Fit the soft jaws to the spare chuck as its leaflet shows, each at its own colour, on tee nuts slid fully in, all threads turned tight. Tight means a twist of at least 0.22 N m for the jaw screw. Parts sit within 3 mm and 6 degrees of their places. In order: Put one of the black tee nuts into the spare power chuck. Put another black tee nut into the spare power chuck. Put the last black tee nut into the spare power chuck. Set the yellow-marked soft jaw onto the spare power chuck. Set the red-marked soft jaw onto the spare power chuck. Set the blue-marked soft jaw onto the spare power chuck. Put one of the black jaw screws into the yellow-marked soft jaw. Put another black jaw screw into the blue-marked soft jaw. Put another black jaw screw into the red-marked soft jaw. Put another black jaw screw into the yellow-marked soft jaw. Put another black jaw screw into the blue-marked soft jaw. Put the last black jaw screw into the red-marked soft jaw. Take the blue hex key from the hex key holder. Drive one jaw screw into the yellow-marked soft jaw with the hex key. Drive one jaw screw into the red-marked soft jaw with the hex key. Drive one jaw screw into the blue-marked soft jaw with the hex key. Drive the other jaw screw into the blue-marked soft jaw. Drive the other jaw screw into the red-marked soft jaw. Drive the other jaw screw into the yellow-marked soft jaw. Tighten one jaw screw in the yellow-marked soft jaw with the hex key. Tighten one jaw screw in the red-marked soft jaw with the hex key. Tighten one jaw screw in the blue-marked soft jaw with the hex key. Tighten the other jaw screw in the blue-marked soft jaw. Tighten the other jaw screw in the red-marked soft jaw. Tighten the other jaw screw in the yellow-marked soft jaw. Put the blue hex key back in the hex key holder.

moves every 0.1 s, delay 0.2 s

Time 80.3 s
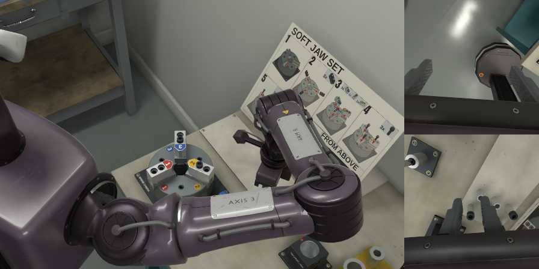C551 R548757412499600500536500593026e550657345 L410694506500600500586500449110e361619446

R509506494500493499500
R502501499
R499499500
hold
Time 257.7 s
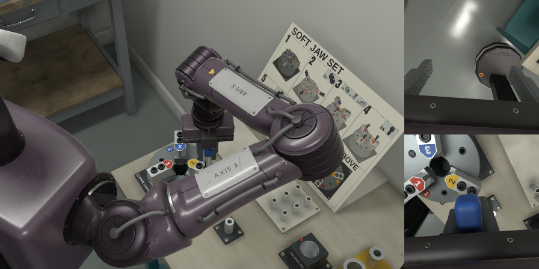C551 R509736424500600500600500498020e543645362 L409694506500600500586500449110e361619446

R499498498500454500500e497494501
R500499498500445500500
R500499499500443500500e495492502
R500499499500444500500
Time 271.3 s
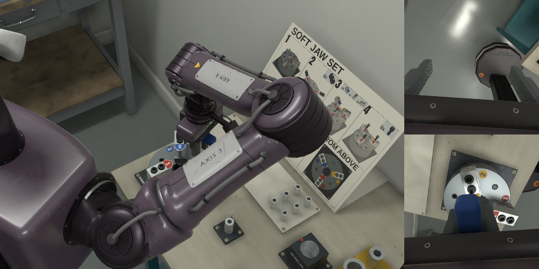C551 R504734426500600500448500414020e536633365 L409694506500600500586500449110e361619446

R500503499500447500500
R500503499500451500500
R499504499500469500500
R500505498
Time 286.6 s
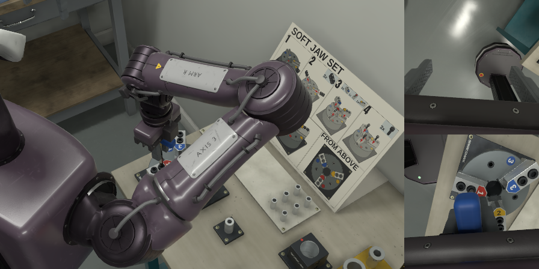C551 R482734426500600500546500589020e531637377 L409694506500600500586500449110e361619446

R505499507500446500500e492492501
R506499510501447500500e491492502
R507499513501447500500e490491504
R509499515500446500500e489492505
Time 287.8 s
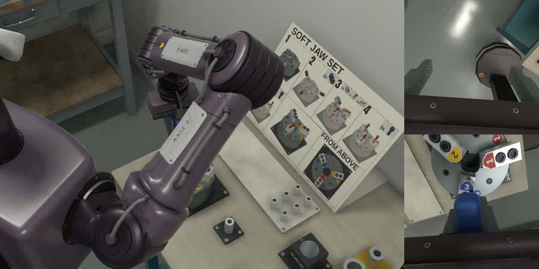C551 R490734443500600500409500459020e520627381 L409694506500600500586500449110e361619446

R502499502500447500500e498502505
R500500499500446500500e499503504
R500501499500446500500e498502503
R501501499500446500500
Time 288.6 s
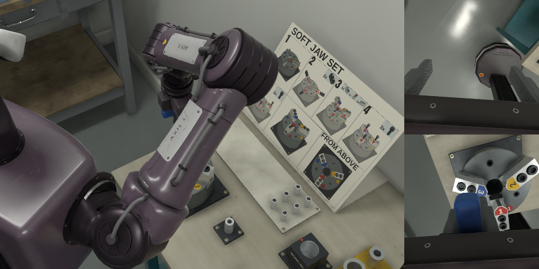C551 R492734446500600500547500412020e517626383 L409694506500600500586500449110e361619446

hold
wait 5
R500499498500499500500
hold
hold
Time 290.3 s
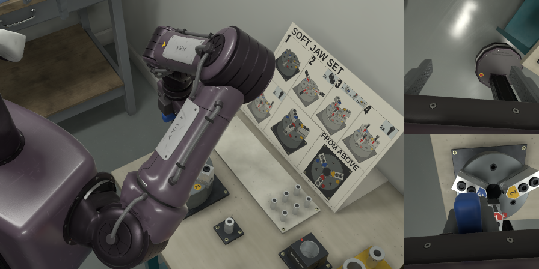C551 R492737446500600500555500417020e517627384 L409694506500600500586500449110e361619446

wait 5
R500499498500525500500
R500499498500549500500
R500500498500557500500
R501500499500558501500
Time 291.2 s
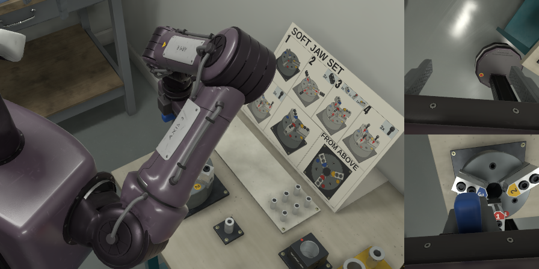C551 R492736446500600500542500409020e518628384 L409694506500600500586500449110e361619446

R500500499500557501500
R500499498500557500500e508512503
R500499498500557500500
R500500499500557500500
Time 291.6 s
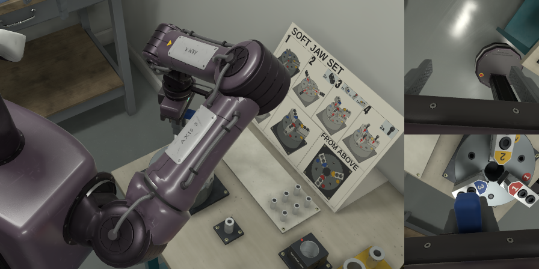C551 R492737446500600500456500410020e524634385 L409694506500600500586500449110e361619446

R500500499500557500500
R501500498501557500500e506512502
R501500498501558500500
R500499498500558500500
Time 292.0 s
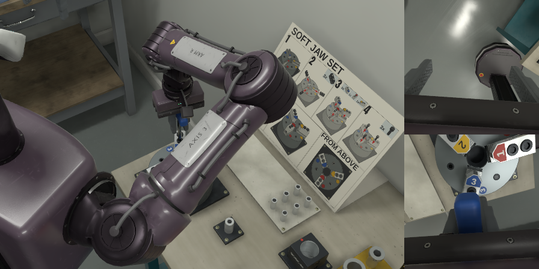C551 R492737446500600500403500476020e528640385 L409694506500600500586500449110e361619446

R500499499500557500500e501505503
R501500499500557500500e499500502
R500500498500557500500e499501502
R500500497500557500500e499501502
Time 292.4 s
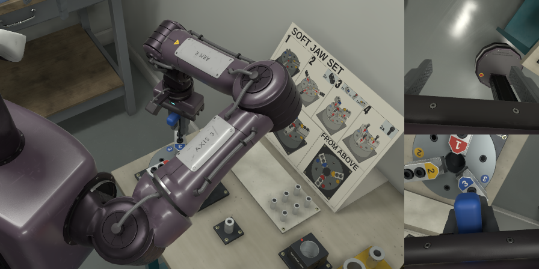C551 R492737446500600500420500561020e530644385 L409694506500600500586500449110e361619446

R501500497500557500500e498500502
R501500498500558500500e498500502
R500500498500558500500e500503502
R500499498500555500500e499500502
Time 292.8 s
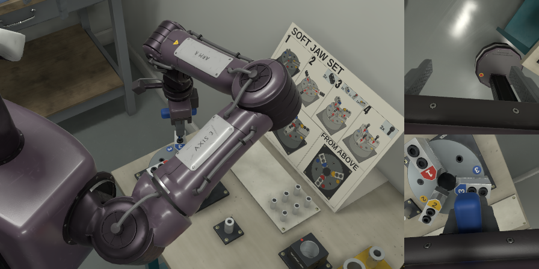C551 R492737446500600500496500600020e530644385 L409694506500600500586500449110e361619446

R500499498500545500500
R500499498500535500500e500504502
R500500498500525500500
R501500498500518500500e499499501
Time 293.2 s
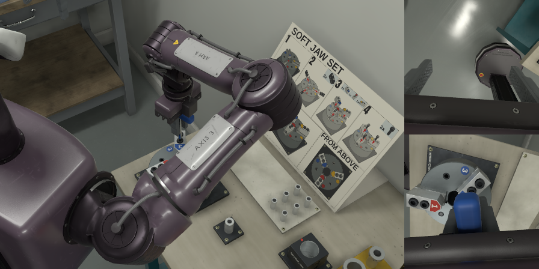C551 R492737446500600500568500573020e530644386 L409694506500600500586500449110e361619446

R501500498500515500500e496494501
R500500498500513500500
R500500498500511500500
R500500498500511500500
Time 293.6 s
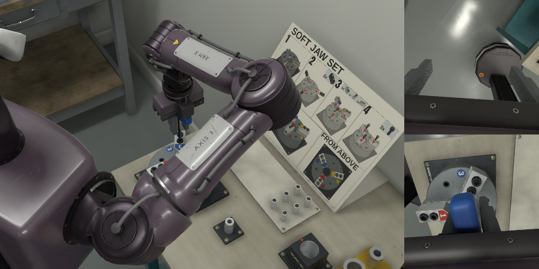C551 R492737446500600500586500550022e530643386 L409694506500600500586500449110e361619446

R500500498500511500500
R500500498500510500500
hold
hold
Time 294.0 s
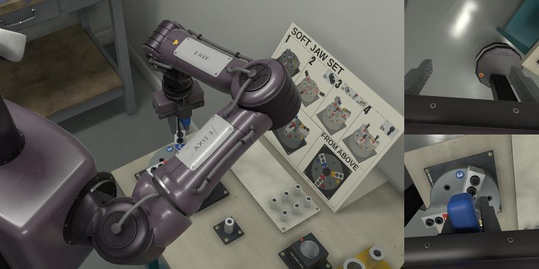C551 R492737446500600500593500538023e530644386 L409694506500600500586500449110e361619446

hold
hold
hold
hold
hold
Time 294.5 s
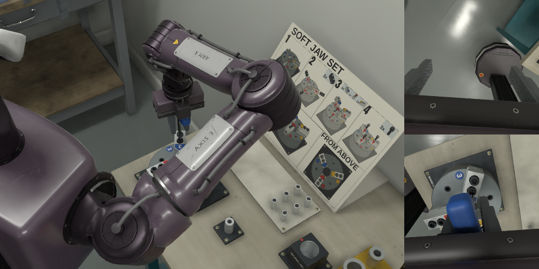C551 R492737446500600500594500534023e530644386 L409694506500600500586500449110e361619446

R500499498501488500500e498496500
R500499498501477500500
R500496498500482500500
R500493499500488500500
R500493499500474500500
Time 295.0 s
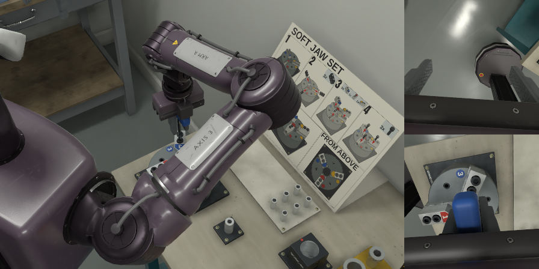C551 R492737446500600500587500550020e530643385 L409694506500600500586500449110e361619446

R501495498500456500500e493488499
R501495499500448500500e490485499
R500495500500446500500e490486499
R500497500500445500500e490488500
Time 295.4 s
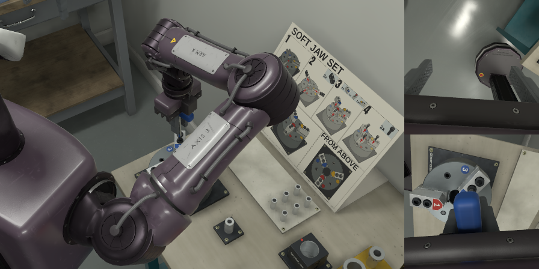C551 R492735446500600500558500581020e528639385 L409694506500600500586500449110e361619446

R500499501500445500500
R500499502500445500500
R500499502500445500500e487488502
R500499503501445500500
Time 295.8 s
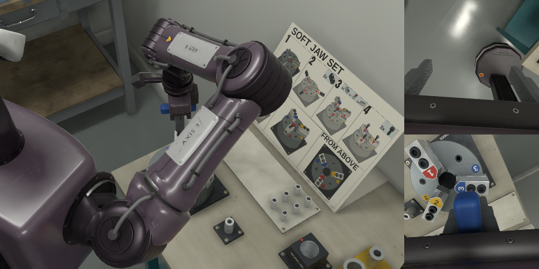C551 R492734446500600500478500597020e523633384 L409694506500600500586500449110e361619446

R500499503501445500500e492496503
R500499503500445500500e497502504
R501499503500445500500e497502505
R500499502500445500500e497502505
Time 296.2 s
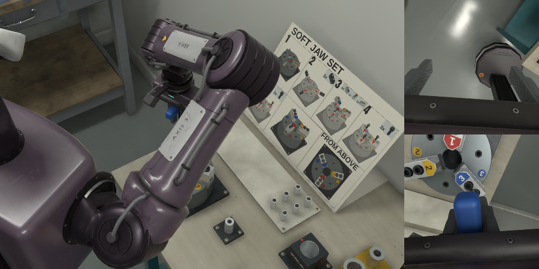C551 R492734448500600500412500547020e519629385 L409694506500600500586500449110e361619446

R500499502500445500500e497502505
R500499501500445500500e498502504
R500499501500445500500e498502504
R500499500500445500500e496500503
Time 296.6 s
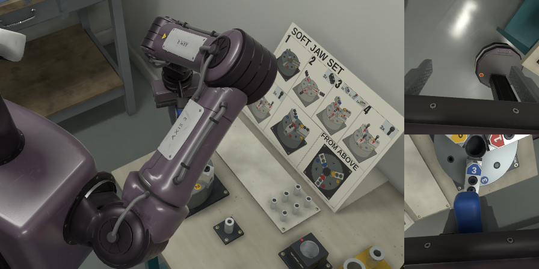C551 R492733450500600500406500465020e518629386 L409694506500600500586500449110e361619446

R500500499500445500500e498501503
R500501498500445500500e500503503
R500502498500445500500e499502503
R501502498500444500500
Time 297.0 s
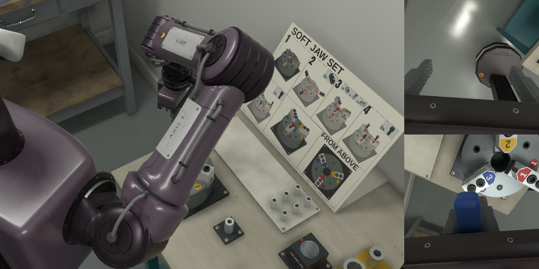C551 R492734451500600500464500407020e517629386 L409694506500600500586500449110e361619446

R501502498500448500500
R500504498500469500500
R499505498500490500500
R500503499
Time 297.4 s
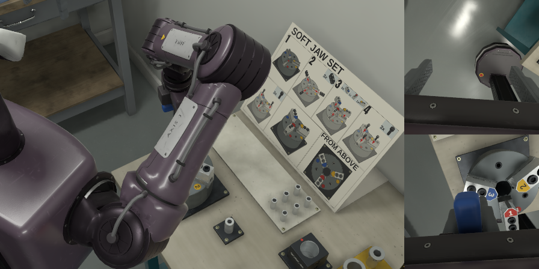C551 R492735451500600500545500411020e515627386 L409694506500600500586500449110e361619446

hold
hold
hold
hold
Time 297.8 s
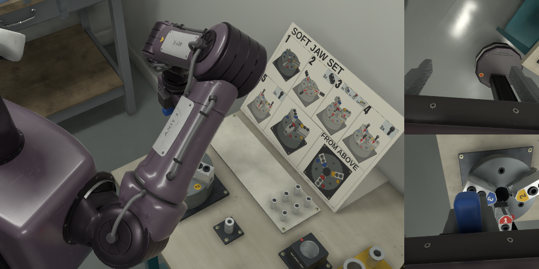C551 R492737451500600500553500415020e514627387 L409694506500600500586500449110e361619446

hold
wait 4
R500499499501523500500
R500499499501548500500
R501499499500556501500
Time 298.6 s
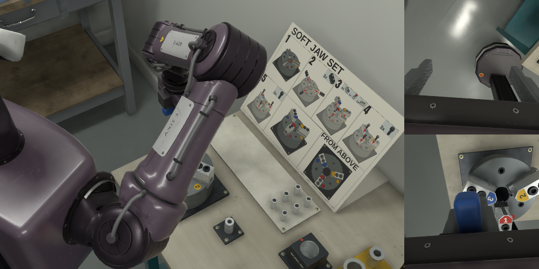C551 R492736451500600500549500413020e514627387 L409694506500600500586500449110e361619446

R501500499500556501500
R500500499501556500500
R500500499501556500500
R501500499501556501500
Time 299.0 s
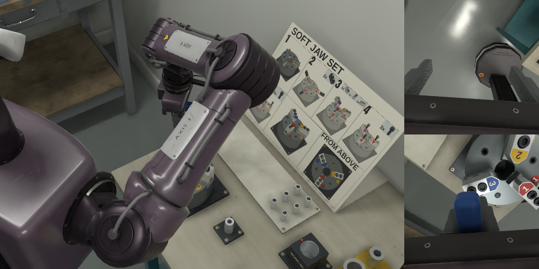C551 R492736451500600500466500406020e520633388 L409694506500600500586500449110e361619446

R501499499500556501500e507513503
R500499499500557500500
R500500498501556500500
R500500498501556500500
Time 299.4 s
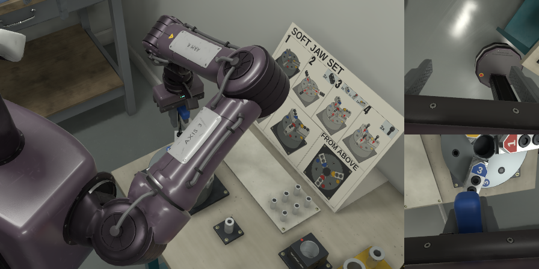C551 R492737451500600500406500465020e525639388 L409694506500600500586500449110e361619446

R501499498500556501500e503509503
R501499498500557501500e499501502
R500499498500557500500e499501502
R500499498500556499500e498501502
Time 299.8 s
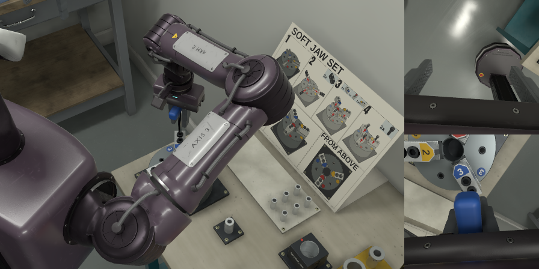C551 R492737451500600500412500548020e528644389 L409694506500600500586500449110e361619446

R500499498500556500500e499502502
R500499498500556500500e499500501
R500500498500555500500e500501501
R500500497501547500500e499499500
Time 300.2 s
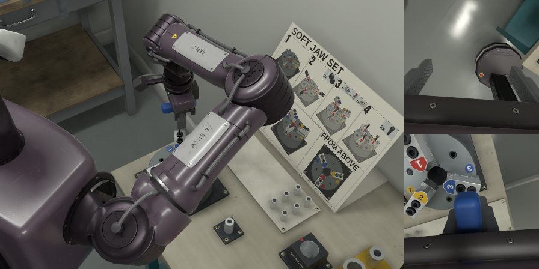C551 R492737451500600500481500598020e528645389 L409694506500600500586500449110e361619446

R500499498501537500500
R501499498500529501500e500503502
R501499498499525501500
R500499498500524500500e497498502
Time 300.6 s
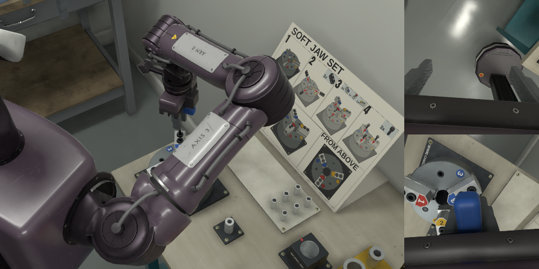C551 R492737451501600501545499589020e528644388 L409694506500600500586500449110e361619446

R500499498500524500500e497496501
R500499498500523500500
R500499498500523500500
R501499498500518500500
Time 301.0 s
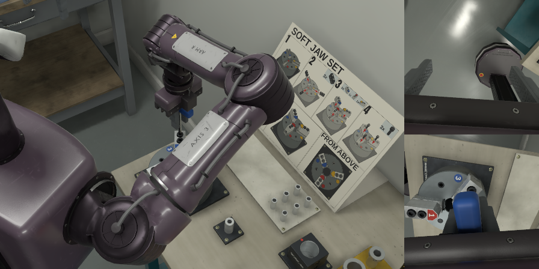C551 R492737451500600500573500568020e527644389 L409694506500600500586500449110e361619446

R501499498501512500500
R500499497501510500500
R500499497500509500500
R500499498500509500500e497498502
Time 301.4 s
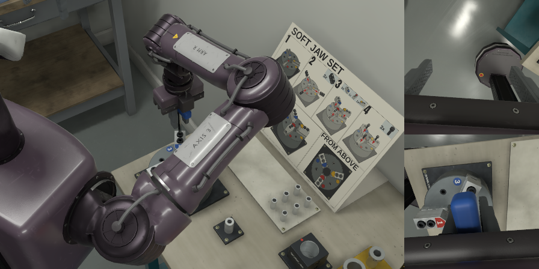C551 R492737451500600500586500551021e528645389 L409694506500600500586500449110e361619446

R500499498500510500500
R500499498500510500500e496496501
R500499498500509500500
R500499498500509500500
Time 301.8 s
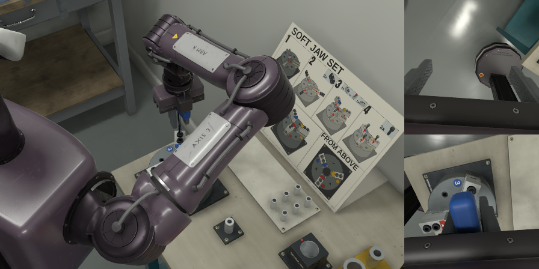C551 R492737451500600500591500540022e528645389 L409694506500600500586500449110e361619446

R500499498500500500500
hold
hold
hold
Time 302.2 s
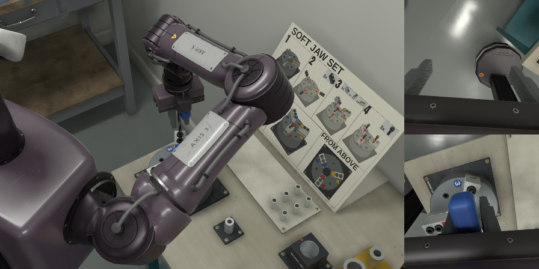C551 R492737450500600500593500537022e527644389 L409694506500600500586500449110e361619446

hold
hold
hold
hold
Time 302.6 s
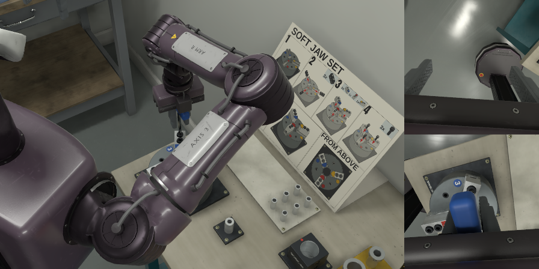C551 R492737450500600500593500538021e527644389 L409694506500600500586500449110e361619446

hold
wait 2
R500499499501493500500
R500499499501485501500
R500496498500488501500
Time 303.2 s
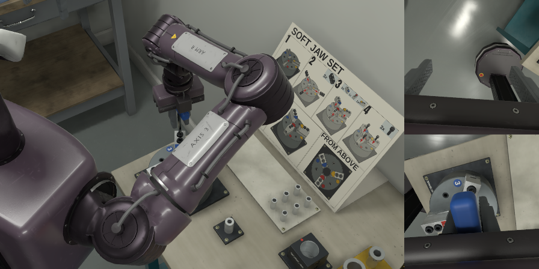C551 R492737450500600500593500538021e527644389 L409694506500600500586500449110e361619446

R500493498500490500500
R500493499500475500500e494491500
R501495499500456500500e492487499
R500495498501448500500e491486498
